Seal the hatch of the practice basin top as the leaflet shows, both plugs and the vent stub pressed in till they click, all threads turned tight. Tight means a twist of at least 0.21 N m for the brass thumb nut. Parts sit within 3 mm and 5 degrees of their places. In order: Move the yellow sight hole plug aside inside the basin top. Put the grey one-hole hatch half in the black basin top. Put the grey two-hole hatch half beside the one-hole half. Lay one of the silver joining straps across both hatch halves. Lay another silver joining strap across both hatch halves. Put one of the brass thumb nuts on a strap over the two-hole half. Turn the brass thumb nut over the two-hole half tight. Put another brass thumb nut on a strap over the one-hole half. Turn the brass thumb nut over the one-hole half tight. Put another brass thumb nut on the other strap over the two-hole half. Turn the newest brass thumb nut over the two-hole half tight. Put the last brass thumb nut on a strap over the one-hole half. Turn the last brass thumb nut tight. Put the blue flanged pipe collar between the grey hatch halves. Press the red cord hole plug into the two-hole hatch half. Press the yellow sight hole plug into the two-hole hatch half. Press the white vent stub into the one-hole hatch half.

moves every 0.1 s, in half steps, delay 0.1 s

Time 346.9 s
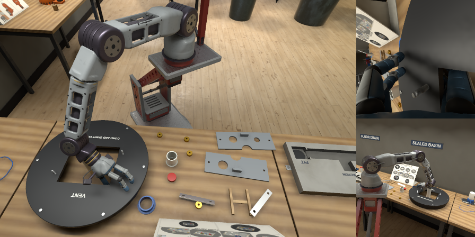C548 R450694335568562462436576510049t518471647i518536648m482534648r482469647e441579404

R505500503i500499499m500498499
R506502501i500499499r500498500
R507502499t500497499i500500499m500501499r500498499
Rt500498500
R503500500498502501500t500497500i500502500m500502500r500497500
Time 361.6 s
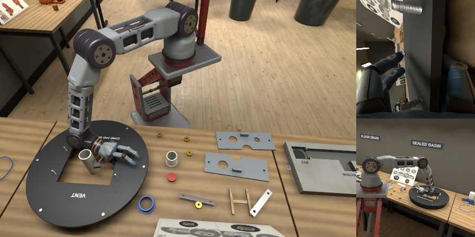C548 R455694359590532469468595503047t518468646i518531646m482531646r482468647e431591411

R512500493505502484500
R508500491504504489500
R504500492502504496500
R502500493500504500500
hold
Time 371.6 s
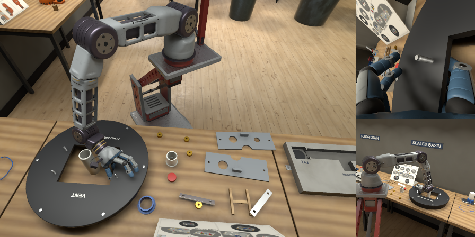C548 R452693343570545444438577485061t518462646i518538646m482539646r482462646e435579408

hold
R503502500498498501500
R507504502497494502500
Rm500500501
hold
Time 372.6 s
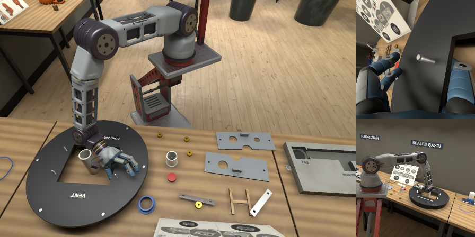C548 R452693344571544445438576481061t518462646i518538646m482540647r482462646e435580408

R500510490507512502500m500498500
R499506488509516505500
R498502491511514504500
R495500494512512503500i500506501
R494500492515512503500i500507501
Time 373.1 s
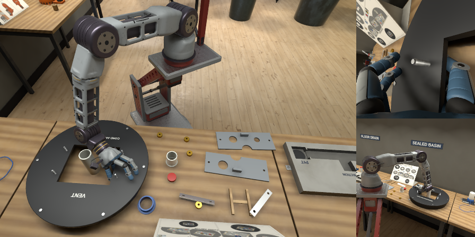C548 R451695342564550442435576494055t518462646i518533646m482538647r482461646e437576408

R493498491516510505500i500509502
R494498489515510506500i500510501
R493500491514510505500i500511501
R493502491511508501500i500511501
R491500492511508501500i500513501
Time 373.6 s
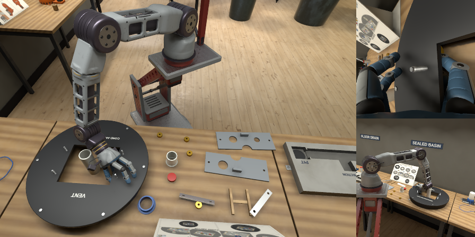C548 R449694340558558443433574507056t518462646i518534646m482538647r482462646e439572407

R491500492511508501500i500514501
R494502495i500514501m500501500
R498504497i500514500
R500498500502500499500i500514500
R501494502i500514500
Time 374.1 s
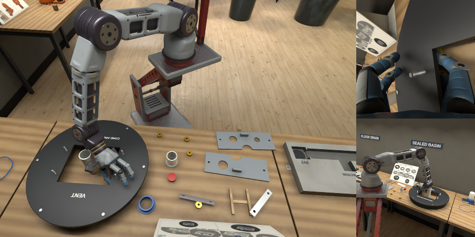C548 R447693339556562444433573513060t518462646i518538647m482538647r482462646e440570407

R501496502i500513500
R500500500
Ri500508500
Ri500507500
R498502501i500506500
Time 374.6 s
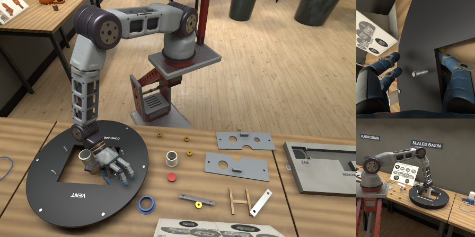C548 R448692339556562444433573514065t518462646i518542647m482538647r482462646e440569407

R494500502507492499500i500505500
R488498504513484500500t500502500i500503500m500498500r500502500
R484498502521478501500i500496500
R484498502524476502500t500504500m500496500r500504500
R486500498522478498500t500504500i500495500m500496500r500504500
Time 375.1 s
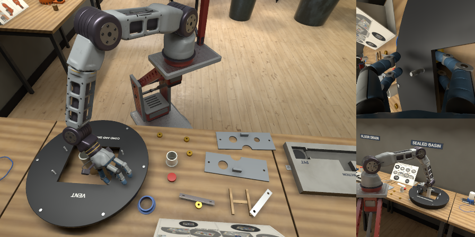C548 R445692340562568461431571513061t518464646i518541647m482537647r482463646e440571406

R489500499516480495500i500495500
R495500497512482493500i500495500
R499500496509484493500i500499500
R500500497505490494500t500504500i500495500m500493499r500506500
Rt500500501i500497500m500499500r500501500
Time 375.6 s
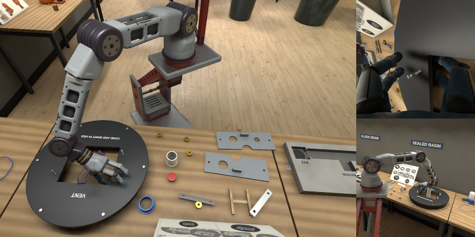C548 R444692340570567477433573511052t518467646i518536647m482533647r482467646e440579404

Rt500499500m500501500r500499500
Rm500503500
R502500499
R506500498499498496500
R510502497498498491500
R512502496499496488500
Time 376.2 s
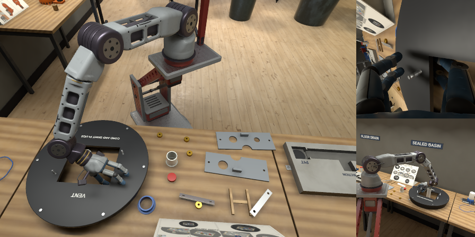C548 R445692340573565478435576510051t518466646i518533647m482533647r482466646e440581404

R512500496498496491500
R512500496498496494500
R512502496498498494500
R511502494498498494500
R509502495499498496500
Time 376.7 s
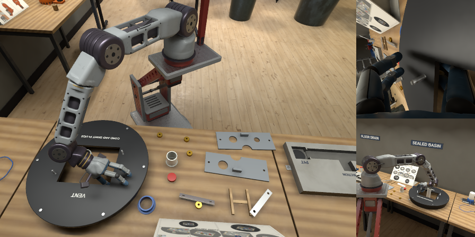C548 R448692338577560479440580507051t518466646i518533647m482533647r482466646e440586403

R506500498500498497500
R503502500
R502504499
R500506500i500501500
R500508500
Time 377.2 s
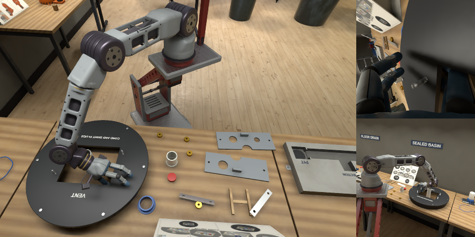C548 R449693338578559479441580506049t518466646i518531647m482533647r482466646e440587403

R501510502
R500508503502500503500i500504500
R498506504505500506500i500506500
R497506505506500508500i500508501
R495504506506500508500i500509501
